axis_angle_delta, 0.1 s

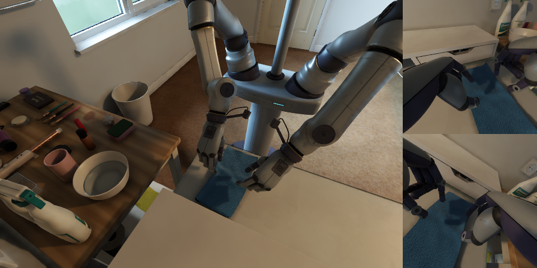R 584 2 796, 2 12 -99, 100 4 2, 19, tips 17 23 137, 25 80 138, 5 37 99, -11 30 89. L 578 108 793, -2 -55 -83, -100 -3 4, 20, tips 17 -22 137, 25 -80 139, 6 -36 98, -11 -31 88. Camera 924 191 1358, -56 -40 -73, -54 84 -5

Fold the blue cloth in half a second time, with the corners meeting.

right position: 0.0 0.0 -0.4; gripper: 2.0; thumb: 0.0 -0.1 0.0; index: 0.0 0.0 0.0; middle: 0.0 0.0 -0.1; ring: 0.0 0.0 0.0
left position: 0.0 0.0 -0.4; rotation: -0.39 0.03 0.92 0.2; thumb: 0.0 0.0 0.0; index: 0.0 0.0 0.0; middle: 0.0 0.0 0.0; ring: 0.0 0.0 0.0
